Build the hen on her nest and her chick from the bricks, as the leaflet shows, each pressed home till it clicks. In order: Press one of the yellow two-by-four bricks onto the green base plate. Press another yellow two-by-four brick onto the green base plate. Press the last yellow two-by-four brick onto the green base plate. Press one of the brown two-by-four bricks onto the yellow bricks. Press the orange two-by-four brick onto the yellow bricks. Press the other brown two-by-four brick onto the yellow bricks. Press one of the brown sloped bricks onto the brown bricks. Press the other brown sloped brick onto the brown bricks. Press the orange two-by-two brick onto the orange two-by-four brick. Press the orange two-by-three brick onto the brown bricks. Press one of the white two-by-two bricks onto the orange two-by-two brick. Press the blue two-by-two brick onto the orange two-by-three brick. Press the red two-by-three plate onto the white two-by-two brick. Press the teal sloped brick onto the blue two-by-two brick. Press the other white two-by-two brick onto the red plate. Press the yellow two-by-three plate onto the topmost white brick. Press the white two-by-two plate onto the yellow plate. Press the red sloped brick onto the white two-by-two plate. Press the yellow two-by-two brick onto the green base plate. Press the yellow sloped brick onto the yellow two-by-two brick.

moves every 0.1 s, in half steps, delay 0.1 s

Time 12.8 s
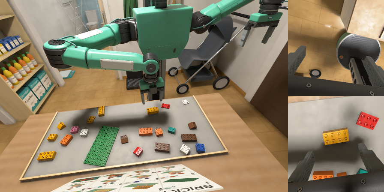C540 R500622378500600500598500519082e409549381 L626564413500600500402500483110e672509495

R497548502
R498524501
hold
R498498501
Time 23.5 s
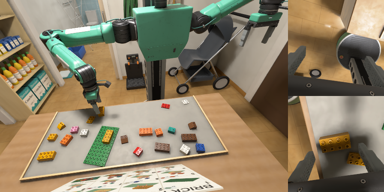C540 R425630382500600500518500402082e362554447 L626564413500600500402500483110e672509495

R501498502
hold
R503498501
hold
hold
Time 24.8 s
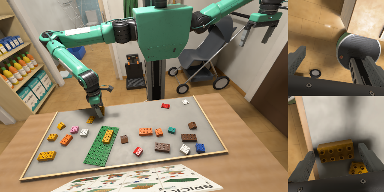C540 R426637383500600500520500402082e362555444 L626564413500600500402500483110e672509495

R501502502500500500500
R498500501
R498496501
R498478501
R502458496500502500500
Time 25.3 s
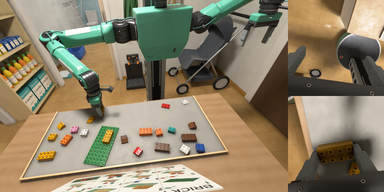C540 R426638383500600500520500402062e362555444 L626564414500600500402500483110e672509495

R510450468500508500500
R518454434500516500500
R525466404500524500500e527492412 Le498498497
R528476387500528500500
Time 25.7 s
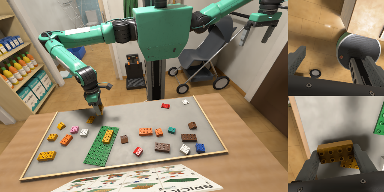C540 R428629376500600500514500401062e364555439 L626564414500600499402500483110e672509495

R528480387500528500500
R527490400500526500500
R524498414497522499500
R519506429497518499500
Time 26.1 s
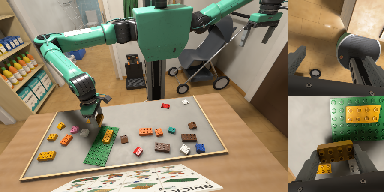C540 R433626355500600501496501400062e372553419 L626564413500600500402500483110e672509495

R512516452497512499500
R506520472498508501500
R501514490
hold
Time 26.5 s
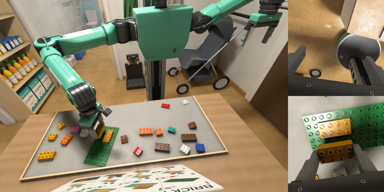C540 R436628341500600500485500401062e378554410 L626564413500600500402500483110e672509495

hold
hold
hold
hold
hold
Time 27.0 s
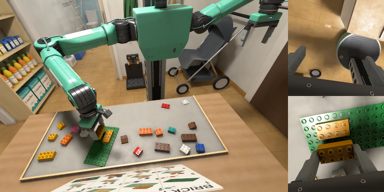C540 R437629340499600500484500401062e378554409 L626564413500600500402500483110e672509495

R499498503
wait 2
R500510500e503494493
R502520499500502500500e506498491
R503526501
R503524501
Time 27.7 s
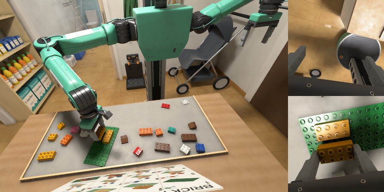C540 R437632340500600500483500401062e378554409 L626564413500600500402500483110e672509495

R503518501
R503512501
R503504505
R504502510
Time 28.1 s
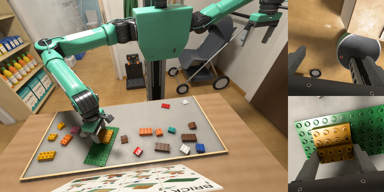C540 R437636340499600500483500401062e379555407 L626564413500600500402500483110e672509495

R502502503
R501502497
R500502500
R502504506
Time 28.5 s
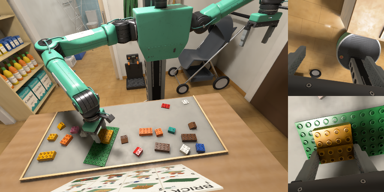C540 R438636340499600500483500401062e379555407 L626564414500600500402500483110e672509495

R502514506
R500526504
R498528504
hold
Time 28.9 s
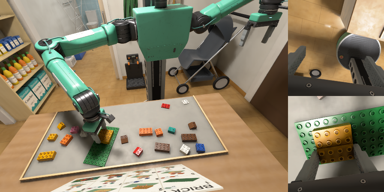C540 R438636340499600499483499401062e379555407 L626564414500600499402500483110e672509495

hold
hold
R498512504
R499502503502500499512
hold
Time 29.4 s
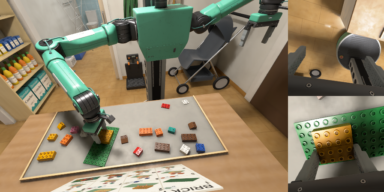C540 R438637340499600500483499401062e380556407 L626565414500600499402500483110e672509495

R499500503
hold
R500490504
R497476502500502500500
